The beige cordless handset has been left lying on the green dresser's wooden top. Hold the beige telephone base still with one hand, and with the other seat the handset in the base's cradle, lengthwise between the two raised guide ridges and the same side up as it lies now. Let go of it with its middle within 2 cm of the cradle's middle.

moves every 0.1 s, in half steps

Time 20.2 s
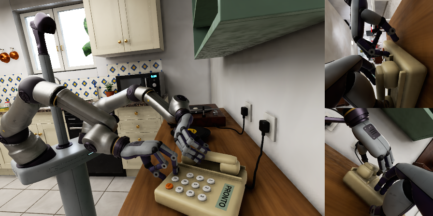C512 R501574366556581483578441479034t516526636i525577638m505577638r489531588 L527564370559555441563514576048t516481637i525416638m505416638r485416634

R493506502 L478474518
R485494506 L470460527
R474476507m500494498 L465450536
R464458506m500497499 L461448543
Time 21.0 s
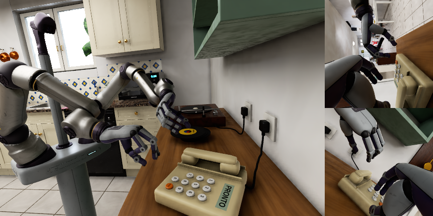C512 R486560366555582484579442478034t516526637i525577638m506576638r489531588 L514546388559555441563514576051t516482637i526414638m505414638r485414634

R462472492 L484480538
R472478493 L487484531
R482486493 L492490519
hold
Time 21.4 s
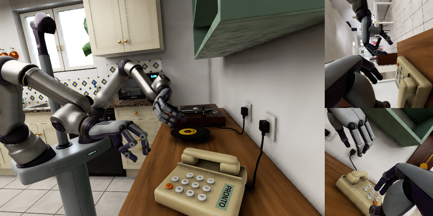C512 R481556364555582484579443478034t516526637i525577638m506577638r489531588 L511543393559555441563514576051t516482637i526414638m506414638r485414634

R498498499
hold
R500500500
hold
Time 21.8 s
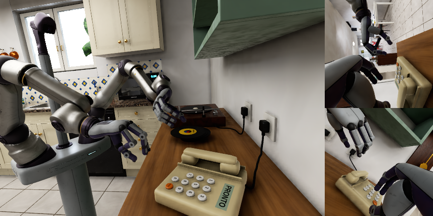C512 R480556364555582484579443478034t516526637i525577638m505577638r489531588 L511543393559556441563514576051t516482637i526414638m505414638r485414634

hold
hold
hold
hold
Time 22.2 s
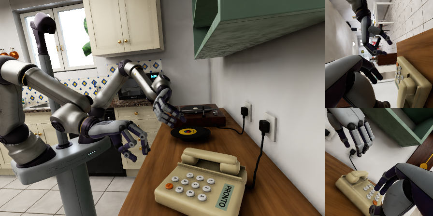C512 R480556364555582484579443478034t516526637i525577638m506577638r489531588 L511543393559556441563514576051t516482637i526414638m505414638r485414634

done
